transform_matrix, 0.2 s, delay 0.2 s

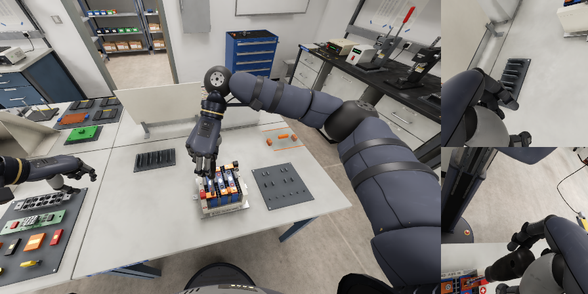R 399 11 305, -1 0 -100, -90 43 1, 45, tips 15 17 125, 24 76 125, 7 77 125, -10 40 66, -21 39 59. L 390 401 243, 0 0 -100, -82 57 0, 19, tips 15 -23 125, 16 -70 125, 6 -43 74, -10 -40 66, -21 -39 59. Base. Camera 129 -4 674, 67 -4 -74, -5 -100 0
right matrix: -0.427 -0.904 -0.006 0.399 -0.904 0.427 0.000 0.011 0.003 0.006 -1.000 0.305; gripper: 0.045; thumb: 0.015 0.017 0.125; index: 0.024 0.076 0.125; middle: 0.007 0.077 0.125; ring: -0.010 0.040 0.066; little: -0.021 0.039 0.059
left matrix: -0.575 -0.818 0.002 0.390 -0.818 0.575 -0.001 0.401 -0.001 -0.002 -1.000 0.243; gripper: 0.019; thumb: 0.015 -0.023 0.125; index: 0.016 -0.070 0.125; middle: 0.006 -0.043 0.074; ring: -0.010 -0.040 0.066; little: -0.021 -0.039 0.059
base: 0.000 0.000 0.000

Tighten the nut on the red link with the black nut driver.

right matrix: -0.427 -0.904 -0.006 0.399 -0.904 0.427 0.000 0.011 0.003 0.005 -1.000 0.305; gripper: 0.036; thumb: 0.015 0.022 0.125; index: 0.024 0.071 0.125; middle: 0.006 0.072 0.125; little: -0.022 0.039 0.059
left matrix: -0.575 -0.818 0.002 0.390 -0.818 0.575 0.000 0.401 -0.001 -0.002 -1.000 0.243; thumb: 0.016 -0.023 0.125; index: 0.015 -0.070 0.125; middle: 0.006 -0.044 0.074
